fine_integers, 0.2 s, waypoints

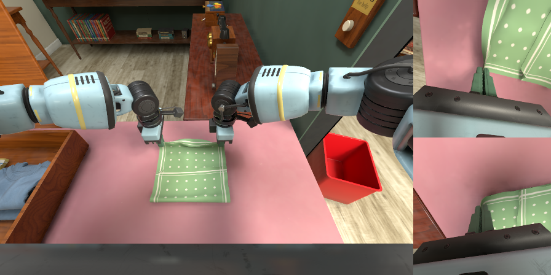R 546 -52 45, 4 1 -100, -100 -4 -4, 2. L 546 165 44, 5 -1 -100, -100 -5 -5, 2. Base. Head 0 52. Camera 184 0 537, 62 0 -79, 0 -100 0
54557,-5236,4480,-22332,21555,-351,234,54626,16542,4368,-22495,21510,-708,235,0,0,0,-2,9079

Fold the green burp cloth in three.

51594,-5436,6476,-22065,21291,-925,0,51763,16433,6462,-22080,21310,-1189,40,-7,8,0,-7,9079
